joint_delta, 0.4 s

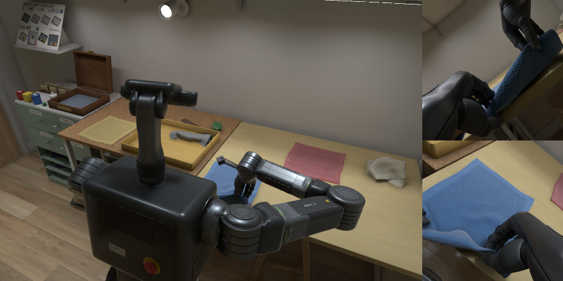R joints 84 44 -86 123 57 -74 76, 426 -83 806, -23 14 -96, 96 17 -20, 4, tips 15 34 125, 21 53 125, 4 52 126, -13 47 122, -27 49 110. L joints 30 40 -82 132 -53 -74 82, 387 56 763, 68 -14 -72, -70 17 -70, 14, tips 15 -31 124, 21 -61 125, 4 -59 125, -12 -57 122, -28 -59 109. Torso joints 199. Base. Camera -379 -359 1602, 76 36 -54, 43 -90 -1

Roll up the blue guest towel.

R500500500500500499500496t500503499i500499500m500499500r500500500l500500500 L503498504507508497491490t501492499i500505500m500505499r500505500l500505500 B500500500
